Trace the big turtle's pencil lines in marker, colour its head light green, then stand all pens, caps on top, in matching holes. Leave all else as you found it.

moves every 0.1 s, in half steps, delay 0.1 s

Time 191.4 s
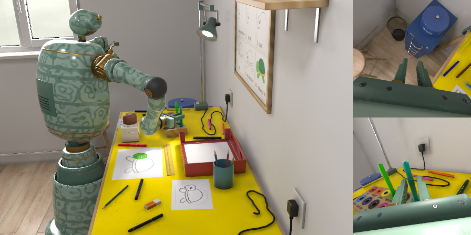C520 R499661709572503570570500428023e473602628 L402632852545585528553500415023e307600843

R498496498
R486486483500502502500
R476472464498504502500
R513456454496518504500
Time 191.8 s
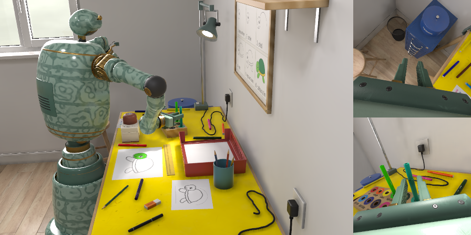C520 R497659706572505569569500428023e472600627 L402632853545585528553500415023e307600843

R567444453497534506500
R602444455497544510500e471450473
R612452456498548514500
R611458450502554520500
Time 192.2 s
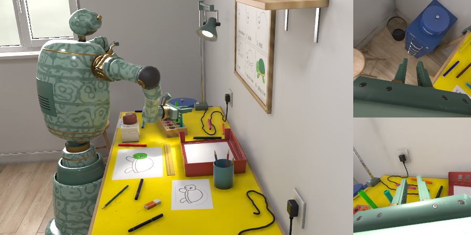C520 R512648696587511548548502412023e467589621 L402632853545585528553500415023e307600843

R608462440507560523500
R594470442513562527500
R577480450517564528500
R560496461524562532500
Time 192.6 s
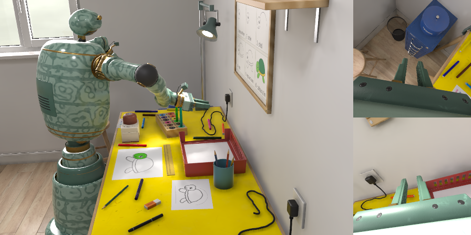C520 R534640684596527508504514401023e465586620 L402632852545585528553500415023e307600843

R548508477528560535500
R537518490532558537500
R526526501538554536500
R519532510542550536500
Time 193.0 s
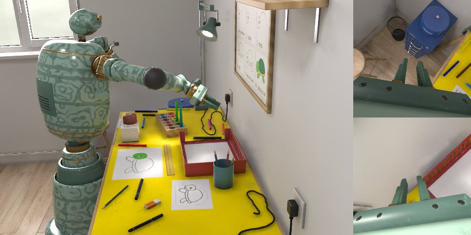C520 R544643679582553477457531415023e472591626 L402632853545585528553500415023e307600843

R512538517546548537500
R507542523548544537500
R503544530552540537500
R501542530556538534500
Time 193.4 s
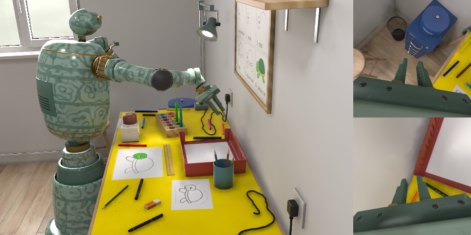C520 R546652684554581478422538450023e479595634 L402632853545585528553500415023e307600843

R501542532558536534500
R501540532560532532500
R500536534559528528500
R502536534559526526500
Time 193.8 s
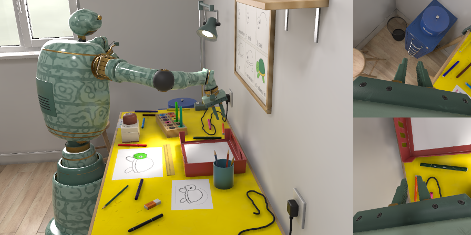C520 R547661691529596508405529489023e480596637 L402632853545585528553500415023e307600843

R503536532557522522500
R507538527542516516500
R508538521525508507500
R503526514512504503500
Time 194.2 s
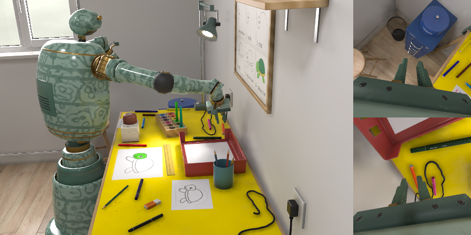C520 R549669698518591538402515511023e481599637 L402632852545585528553500415023e307600843

hold
hold
hold
hold
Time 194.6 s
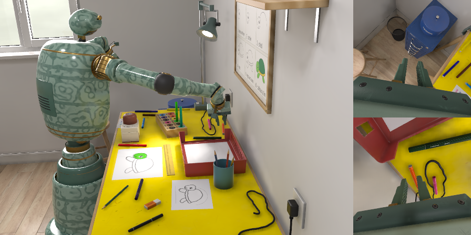C520 R549671699518589541402514513023e481601638 L402632853545585528553500415023e307600843

hold
hold
R503522510500496500500e508506515
R508546519500494500500e515518531
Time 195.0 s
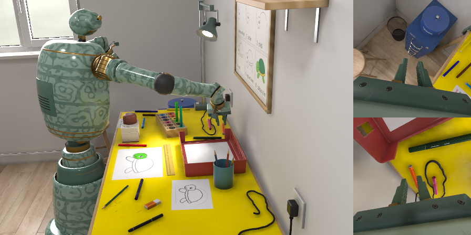C520 R549672699518589541402514513023e481601638 L402632852545585528553500415023e307600843

R513554525500496500500
R511550523500496500500
R506536515
R503522508
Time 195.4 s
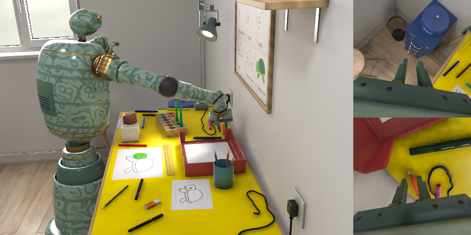C520 R551683704516589542401513509023e485606646 L402632853545585528553500415023e307600843

R500508504
hold
hold
hold
